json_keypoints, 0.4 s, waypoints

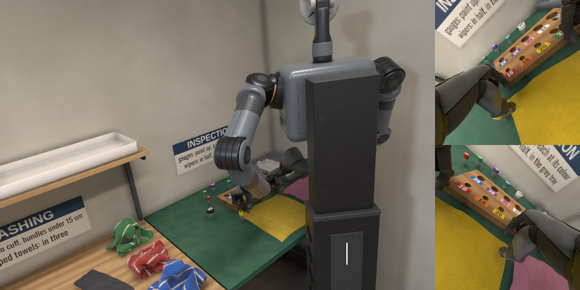R 287 149 36, 0 0 -100, 82 57 0, 15, tips 17 24 123, 25 68 125, 6 44 75, -13 40 67. L 173 307 36, 0 0 -100, -82 -57 0, 15, tips 16 -24 123, 25 -68 125, 6 -44 75, -13 -41 67. Base. Camera -1007 341 770, 94 4 -34, -1 -99 -13
{"right": {"points": [286.8, 148.8, 156.3, 272.3, 138.4, 36.4, 301.2, 158.7, 36.3], "thumb": [16.7, 24.3, 123.4], "index": [25.4, 67.9, 124.8], "middle": [5.6, 44.1, 74.6], "ring": [-13.1, 40.1, 67.1]}, "left": {"points": [172.8, 307.7, 155.8, 158.3, 297.2, 35.8, 187.3, 317.5, 35.8], "thumb": [16.2, -24.2, 123.4], "index": [25.5, -68.5, 125.0], "middle": [5.6, -43.8, 75.1], "ring": [-13.1, -40.5, 66.7]}, "base": [0.0, 0.0, 0.000]}

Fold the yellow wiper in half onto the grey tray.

{"right": {"points": [284.2, 145.4, 136.4, 269.1, 136.1, 16.5, 297.7, 156.1, 16.4], "thumb": [16.8, 24.3, 123.4], "index": [25.1, 68.0, 124.7], "middle": [5.6, 43.3, 75.4], "ring": [-13.2, 40.0, 67.2]}, "left": {"points": [169.6, 305.1, 136.8, 155.1, 294.8, 16.9, 184.0, 314.9, 16.8], "thumb": [16.3, -24.7, 123.3], "index": [25.1, -68.1, 124.2], "middle": [5.6, -43.8, 75.2], "ring": [-13.3, -40.4, 66.2]}}
